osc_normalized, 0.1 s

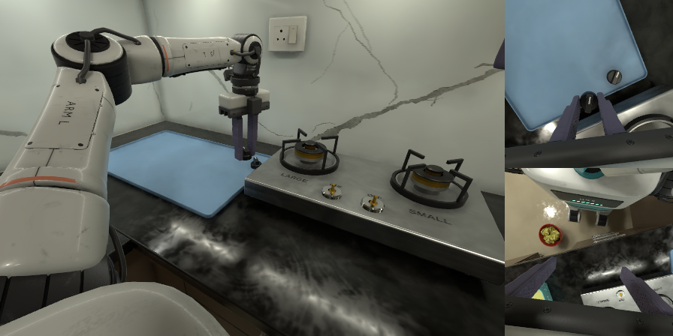R 304 27 353, 0 0 -100, 0 100 0, 128. L 450 553 83, 0 4 -100, 100 8 1, 34. Base. Head 54 29. Camera 124 73 353, 52 71 -48, 81 -59 0

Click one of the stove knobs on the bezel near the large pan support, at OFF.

[0.000, 0.000, 0.000, 0.000, 0.000, 0.000, -1.00, -0.018, -0.087, 0.101, -0.002, 0.015, -0.091, 1.00, 0.000, 0.000, 0.000, 0.000, 0.000]
